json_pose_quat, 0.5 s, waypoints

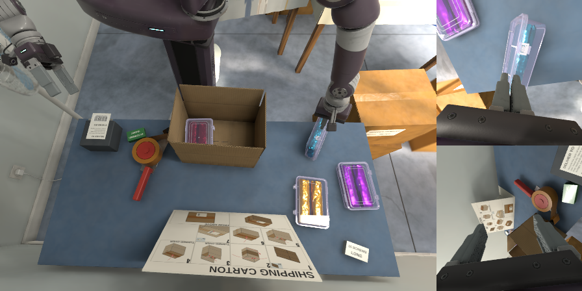R 379 -145 324, 53 60 -59, -54 -29 -79, 81. L 156 665 123, 5 24 -97, -20 -95 -24, 8. Base. Camera 585 396 825, -32 -12 -94, -29 96 -2
{"right": {"position": [0.379, -0.145, 0.324], "rotation": [0.437, -0.796, 0.402, -0.115], "gripper": 0.081}, "left": {"position": [0.156, 0.665, 0.123], "rotation": [0.122, -0.987, 0.102, -0.012], "gripper": 0.008}, "base": [0.000, 0.000, 0.000]}

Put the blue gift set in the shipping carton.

{"right": {"position": [0.379, -0.144, 0.324], "rotation": [0.437, -0.797, 0.399, -0.115]}, "left": {"position": [0.157, 0.673, 0.121], "rotation": [0.118, -0.988, 0.102, -0.012], "gripper": 0.088}}
